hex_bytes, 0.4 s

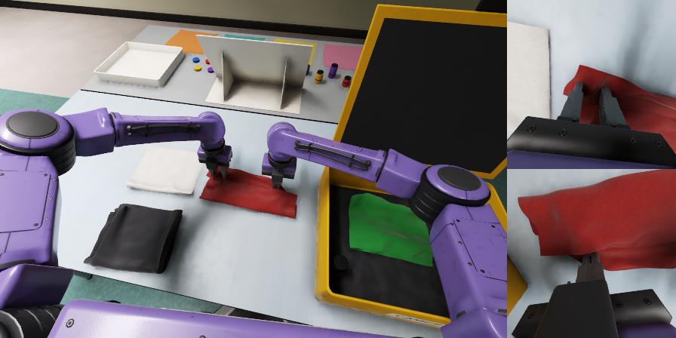R 75 623 387, 1 100 0, -98 1 18, 2. L -117 629 436, 0 100 0, 98 0 -19, 30. Base. Head 6 54. Camera 643, 0 81 58, 100 0 0

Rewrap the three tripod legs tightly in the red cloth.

800800800800800800F6280282D7F98097FA801C34800800800800800
